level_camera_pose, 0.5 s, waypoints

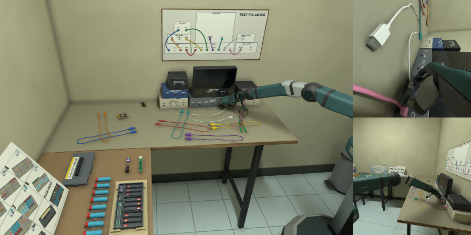R 352 789 1514, 5 70 71, -99 -3 10, 5, tips 19 34 106, 18 62 109, 7 45 63. Base. Camera 1633, 1 51 86, 100 -2 0
R588697628505570571401497510005t500500500i500500500m500500500 B500500500

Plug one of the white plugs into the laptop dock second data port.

R588697629505570571401496511011t500496500i500504500
